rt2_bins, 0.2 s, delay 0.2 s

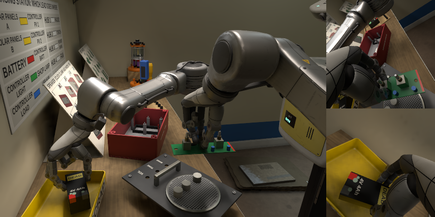R 805 137 872, -17 5 -98, 96 21 -16, 42, tips 14 22 134, 26 78 136, 7 81 135, -11 47 60. L 492 185 1013, 0 0 -100, -34 94 0, 8, tips 17 -38 133, 26 -65 135, 7 -60 134, -11 -46 60. Base. Camera 615 645 1271, -7 -93 -36, -100 6 2

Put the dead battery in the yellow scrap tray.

0 127 128 126 128 128 128 188 128 128 128 128 128 128 127 128 128 128 128 128 128 128 128 128 128 128 255 128 128 128 128 128 128 128 128 128 128 128 128 128 128 128
